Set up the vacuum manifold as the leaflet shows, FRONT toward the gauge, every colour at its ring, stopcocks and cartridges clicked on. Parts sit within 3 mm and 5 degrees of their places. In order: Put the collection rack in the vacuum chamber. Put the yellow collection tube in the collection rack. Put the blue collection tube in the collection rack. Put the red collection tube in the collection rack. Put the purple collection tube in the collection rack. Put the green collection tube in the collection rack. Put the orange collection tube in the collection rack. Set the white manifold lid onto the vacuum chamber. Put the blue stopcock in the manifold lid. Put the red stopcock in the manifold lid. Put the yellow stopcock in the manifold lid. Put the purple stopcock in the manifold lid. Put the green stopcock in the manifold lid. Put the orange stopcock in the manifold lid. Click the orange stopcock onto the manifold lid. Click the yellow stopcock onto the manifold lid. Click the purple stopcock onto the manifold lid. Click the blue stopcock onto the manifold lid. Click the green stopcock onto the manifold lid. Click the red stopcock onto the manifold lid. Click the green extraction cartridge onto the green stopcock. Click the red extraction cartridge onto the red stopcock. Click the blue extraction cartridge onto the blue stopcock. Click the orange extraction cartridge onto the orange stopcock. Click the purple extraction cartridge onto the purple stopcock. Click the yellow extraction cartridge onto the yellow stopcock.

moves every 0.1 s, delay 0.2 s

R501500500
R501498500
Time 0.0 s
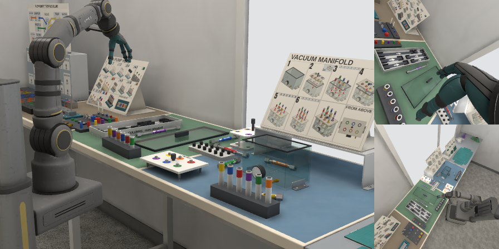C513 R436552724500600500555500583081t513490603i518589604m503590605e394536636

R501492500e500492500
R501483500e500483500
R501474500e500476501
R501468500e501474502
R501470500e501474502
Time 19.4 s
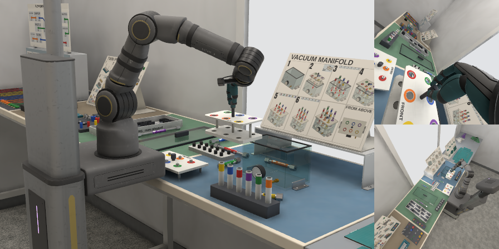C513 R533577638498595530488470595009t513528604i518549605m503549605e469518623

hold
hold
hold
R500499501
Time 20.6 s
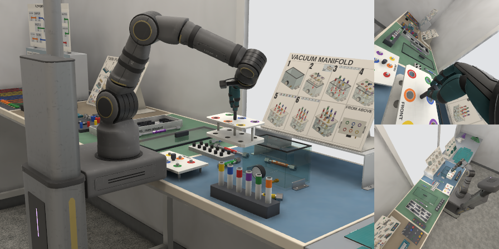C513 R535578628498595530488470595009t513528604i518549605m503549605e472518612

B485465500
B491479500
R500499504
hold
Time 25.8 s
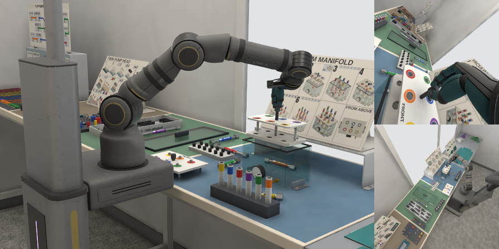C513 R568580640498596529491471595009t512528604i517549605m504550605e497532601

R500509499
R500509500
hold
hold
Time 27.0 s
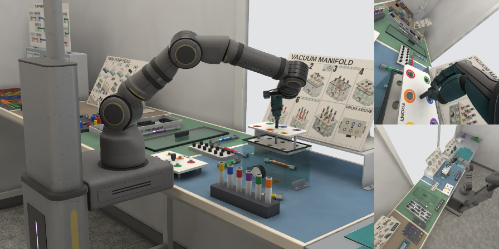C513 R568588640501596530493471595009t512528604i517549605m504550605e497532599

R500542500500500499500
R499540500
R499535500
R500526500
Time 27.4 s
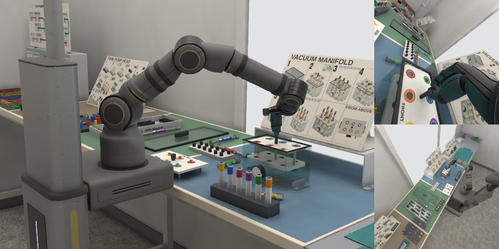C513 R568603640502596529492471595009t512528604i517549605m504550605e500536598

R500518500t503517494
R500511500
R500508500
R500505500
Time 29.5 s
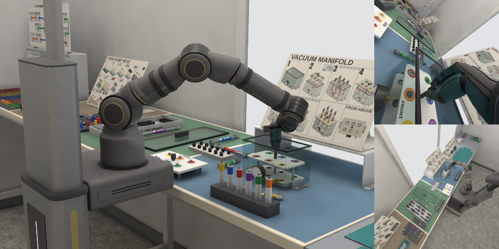C513 R568612640502596529490471595012t513527604i517551605m504551606e503540597

Rt500494500i500506500m500507499
Rt500494500i500506500m500507499
Rt500496500
Rm500502500
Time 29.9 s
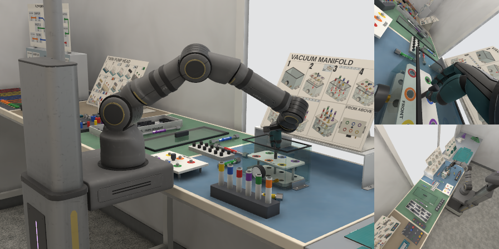C513 R568612640501596529490471595022t513522604i517556605m503557605e503540597

R500498500
R500493500
R500485500
R500476501
R500470501
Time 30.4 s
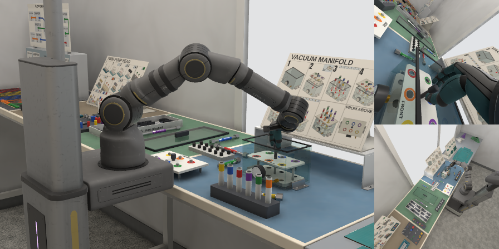C513 R568611640501596529490471595026t513520604i517558605m503559605e502539598

R500472500
R500478500
hold
R500494500
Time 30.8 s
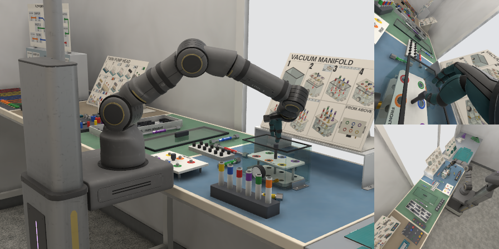C513 R568602640502596529490471595026t513520604i517558605m503559605e500536598

hold
hold
hold
R501508501500499501500
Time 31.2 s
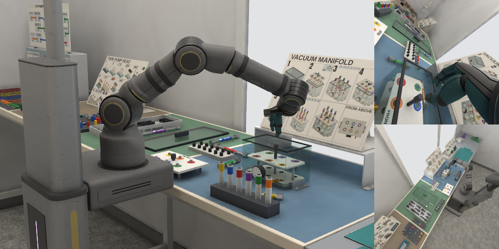C513 R568599640502596529490471595026t513520604i517558605m503559605e499536598

R501516501500499503500
R502524501499498504500
R502526500
R501524500499499502500
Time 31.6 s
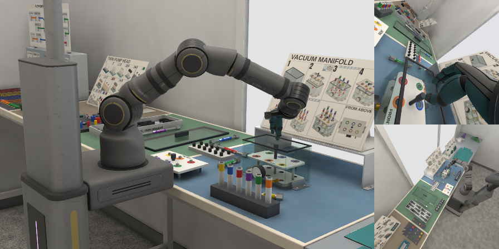C513 R568604640499596529490471595026t513520604i517558605m503559605e502538598

R500519500500500501500
R500512500
hold
hold
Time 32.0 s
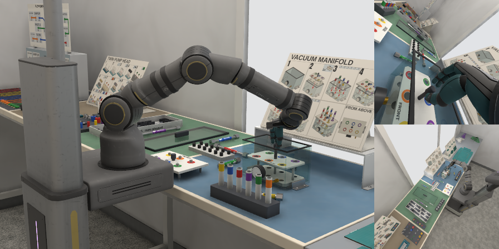C513 R568611640497596529489471595026t513520604i517558605m503559605e504542598

Rt500503500i500498500m500498500
Rt500505500i500496500m500495500
Ri500496500
Rt500504500i500496500m500495500
Rt500503500i500496500m500495500
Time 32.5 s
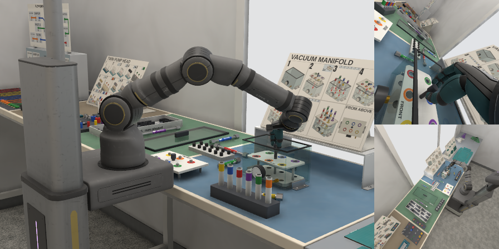C513 R568611640497596529489471595018t513524604i517555605m503555605e504542598

Rt500503500i500496500m500495500
Rt500504500i500495500m500495500
Rt499500500i500499500m500499500
Rt500506498i500496498m500499499
Rt501513496i500492497m500497498
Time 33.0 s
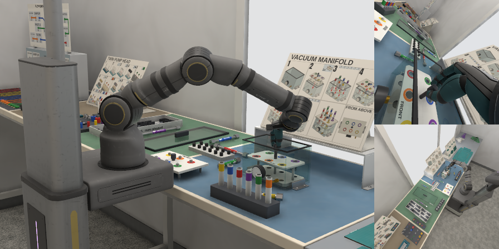C513 R568611640497596529489471595012t513526605i518551605m503550605e504542598

Rt502517494i500489496m500495497
R500499501500499500500t501513495i499491497
R500499501500497500500t501511497i499493498m500496499
R500498500500496500500
R501499500500496500500
R501499500500496500500m501496498
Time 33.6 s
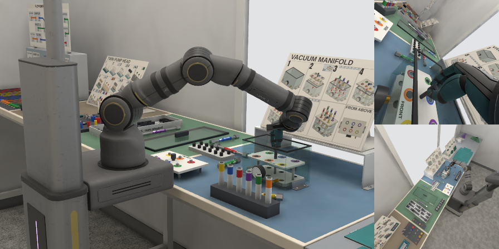C513 R568611640496596528488471595009t513528604i518550605m503550605e505543598

R500499500500496500500
R500499500
hold
hold
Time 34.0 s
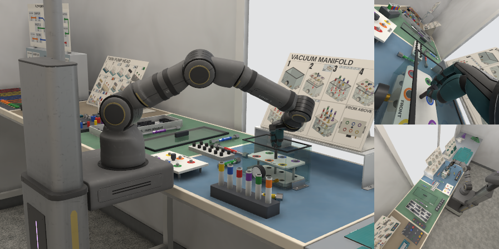C513 R568611640495596528483471594010t514528604i518551605m504550605e506545599

hold
Rt500505498i500496499m500498499
Rt501500500i500499500m500499500
Rt500499500i500501500m500501500
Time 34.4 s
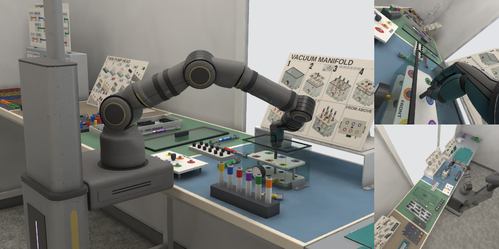C513 R568611640495596528483471594010t514528604i518551605m504550605e506545599

Rt500499500i500502500m500502500
R500500500t500498500i500502500m500503500
Rt500498500i500503500m500503500
Rt499494500i500506500m500507500
hold
Rm500504500
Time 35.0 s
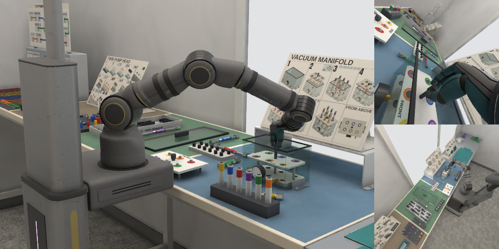C513 R568611640495596528483471594019t514524605i518555606m503555605e506545599

hold
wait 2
R500496501
R500489501
R500480500
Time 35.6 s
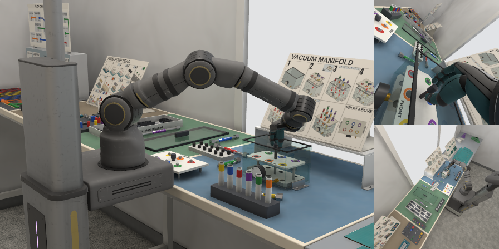C513 R568611640495596528483471594026t513520605i518559606m503559605e506545599

R500472500
R500470500
R500475500
R500483500
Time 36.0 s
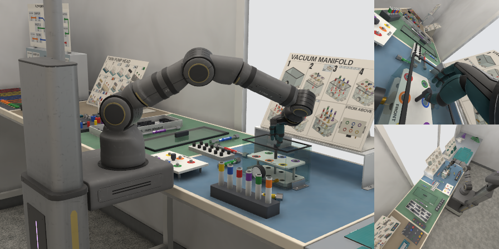C513 R568604640495596528483471594026t513520605i518559606m503559605e504542599

R500491500
hold
hold
hold
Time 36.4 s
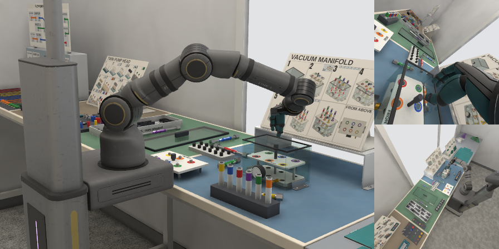C513 R568599640495596528483471594026t513520605i518559606m503559605e503540600

hold
Rt500497501i500504501m500497498
Rt499488502i498514502m500486488
Rt500478501i496524500m501480474
Rt500475498i495524497m502484467
Rt501481497i497516496m501491473
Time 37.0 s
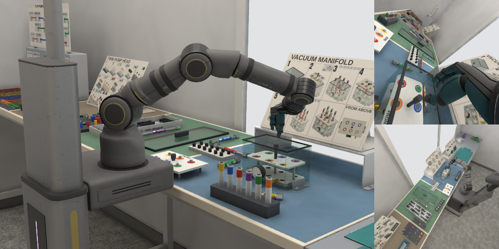C513 R568599640495596528483471594034t512513606i517568608m503549598e503540600

hold
Rm500498494
Rm500500496
R500500499500501500500t500503501i500497501m500501497
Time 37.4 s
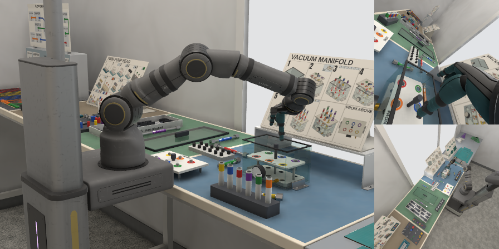C513 R568599640495596528483471594058t513491604i513587605m505536566e503540600

R499501492499503500500t499508501i499491501
R498501481498507500500t499514501i499488500
R496502466497512500500t500513500i500490499
R494503454495517499500t500510499i500491499
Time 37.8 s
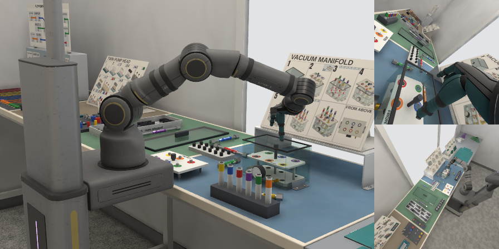C513 R568599638495596528485472595050t513495605i513580606m505537563e502539599

R492504444494521500500t500510500i500489500
R490505438494524500500t500513500i500488500
R488505436493525501500t500504500i500497500m500500499
R486505436493525501500t501509499i501493499m500500498
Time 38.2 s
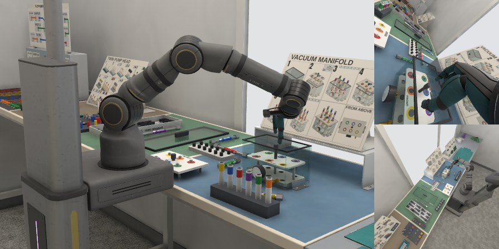C513 R566600622501597523504477597029t513510604i513566605m505537563e494531593

R485505437493525502500t500501500i500497500m501500500
R484505437494525502500t500503500m500500501
R482505438494525503500i500499500m500500501
R481505439494525503500t501509498i501491498m500500498
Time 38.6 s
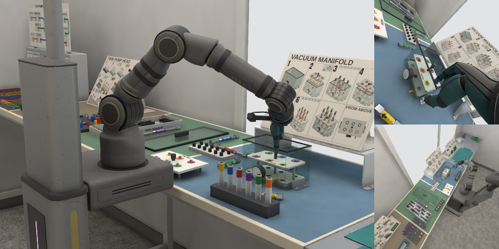C513 R561602600505599515533485593019t513517604i513560605m505536562e485525590

R479505439494525504500t500501500i500499500m500501500
R478505440494525504500t500506499i500495499m500500499
R478504444494523504500t499498501i499504501m500500501
R480504451495521504500
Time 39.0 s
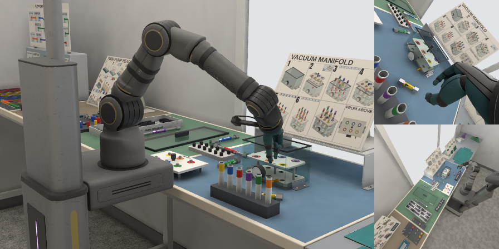C513 R553604579504600507560492580013t513521604i513556605m505537561e479522589

R484503462496516503500
R489502474498511503500t500498500
R494501486499506502500
R498501494499503501500
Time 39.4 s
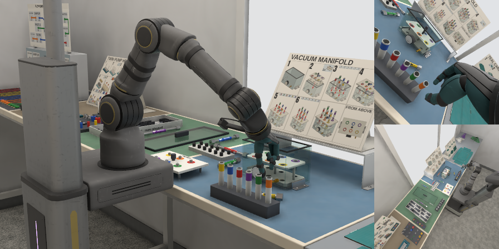C513 R546605562501600501577499564015t513520604i513559605m505537562e476521588

R499500499
hold
hold
R501500501
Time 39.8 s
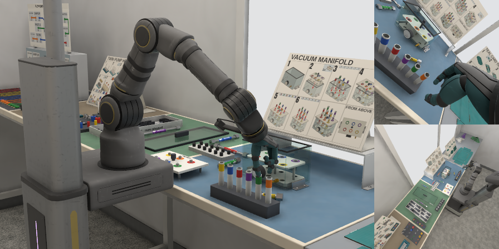C513 R545605560500600500580500560017t513519604i513559605m505537562e475521588

hold
hold
R501500501
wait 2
R501500501 B501503500
B503513500
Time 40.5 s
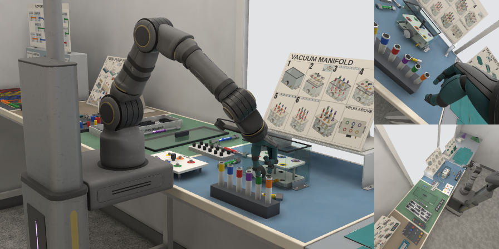C513 R545606560500600500580500560017t513519604i513559605m505537562e475521588

B505527500
B507541501
B510551501
B511557501
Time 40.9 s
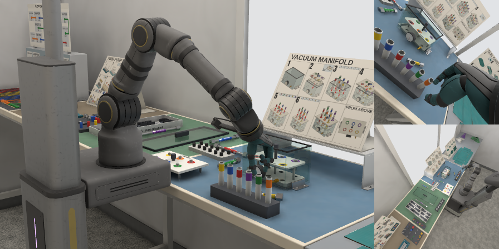C513 R541606569500600500580500561017t513519604i513559605m505537562e471521597

R501500501 B512559501
B511558501
B510553501
B509544501
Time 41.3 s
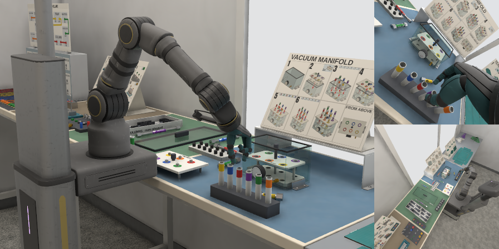C513 R529606593500600500579500561017t513519604i513559605m505537562e460521620

B507533500
B504520500
hold
hold
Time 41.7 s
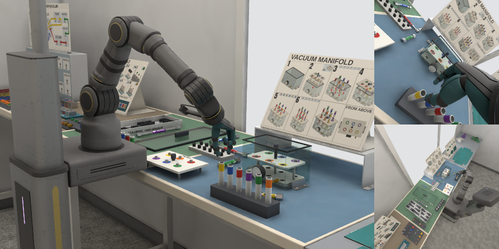C513 R522605607500600500579500561017t513519604i513559605m505537562e453521634

hold
hold
hold
R499508499
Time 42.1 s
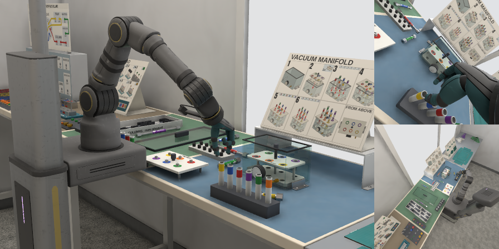C513 R523606606500600500579500561017t513519604i513559605m505537562e453521634

R499517497
R498523497
R499522498
R500515499
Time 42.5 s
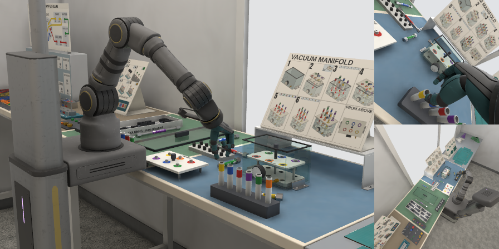C513 R522610606500600500579500561017t513519604i513559605m505537562e454522632

hold
R500502501
Rt500503500i500498500
Rt500505500i500495500
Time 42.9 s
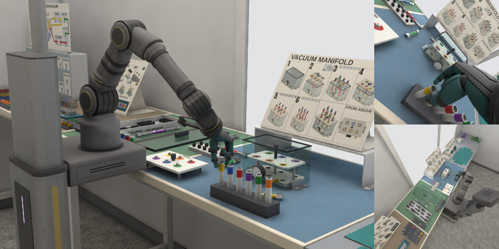C513 R522614605500600500579500561017t513519604i513559605m505537562e455524631

hold
Rt500504500i500495500
Rt500503500i500495500
Rt500503500i500495500
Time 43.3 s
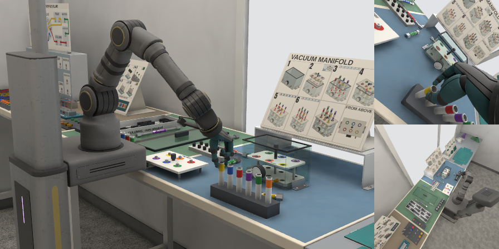C513 R522614605500600500579500561009t513524604i513554605m505537562e455524631

Rt500503500i501495500
Rt500499500i500499500
Rt500504499i501495498
Rt500509498i501492497m500500497
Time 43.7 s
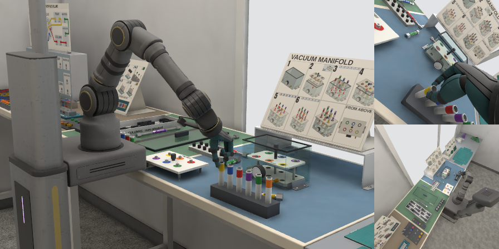C513 R522614605500600500579500561006t513525605i513551606m505537562e455524631

R501499500t501511497i502490497
R501494500t501512497
R501487501i501490497m500500497
R500478501i501489496
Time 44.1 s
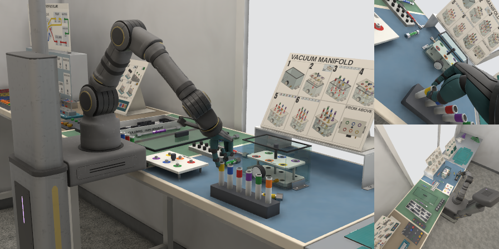C513 R522614605500600500579500561004t513526604i514549605m505537559e455524631

R500473501m500500497
R500475500t502511497i502488496
R500481500t502512496m500500498
R500489501m500500498
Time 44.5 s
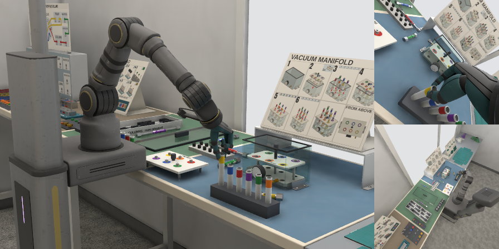C513 R522606605500600500579500561004t513526604i513549605m505537556e453521633

hold
R501498501m500500498
hold
hold
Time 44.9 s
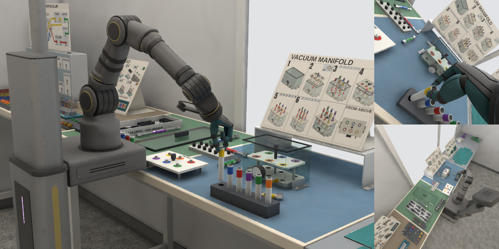C513 R522603605500600500579500561004t513527604i513550605m505537554e452520634

R501491501500501500500
R504481502500502500500
R512470505500507500500
R521464510500513499500
R531467515500519499500
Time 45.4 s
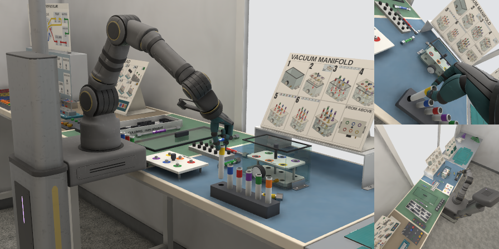C513 R523599605500600500580500560004t513527604i513550605m505537553e451519636

R538472518500523499500
R542479519500525499500
R543481519500526499500
R543483519500527499500
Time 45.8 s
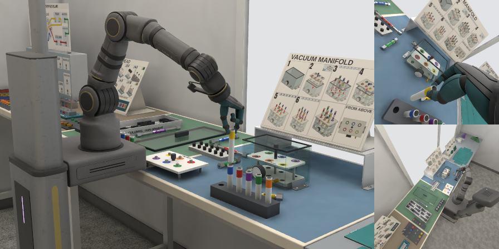C513 R533589610500600500591500540004t513527604i513550605m505537553e451517641

R543483520500527499500
R543484520500527498500
R543484520500527498500
R542489519500527498500
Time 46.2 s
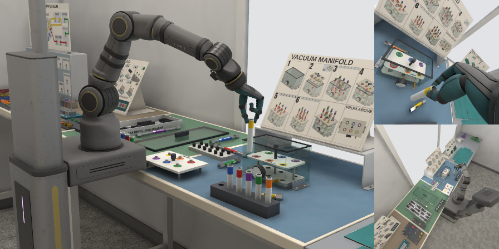C513 R548583616501600499599499510004t513527604i513550605m505537553e455518646

R541495519499526499500
R538507518499523499500
R533519516499520499500
R524532511500515499500
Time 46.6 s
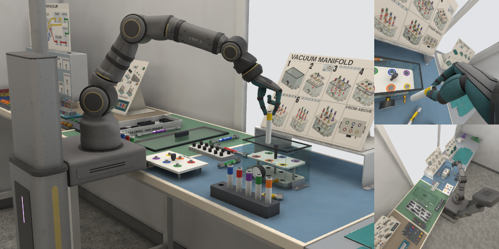C513 R562580622502600499598498479004t513527604i513550605m505537553e464522653

R516540507500510499500
R508537504500506499500
R503529502
R501516501
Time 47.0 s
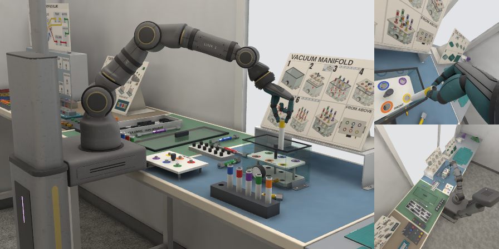C513 R571590625502600498593497463004t513527604i513550605m505537553e472528657

R500508500
hold
hold
hold
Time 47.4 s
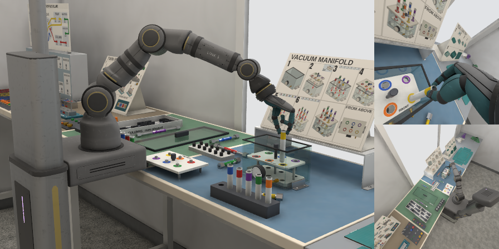C513 R571596626502600498592497461004t513527604i513550605m505537553e473529657

hold
hold
R500499500
R499499499
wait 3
R502502500
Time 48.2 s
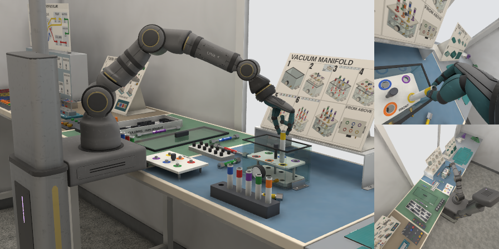C513 R571596625502600498592497461004t513527604i513550605m505537553e472529657

R503505500
R503510500t500511497m500501499
R502514500
R501521500
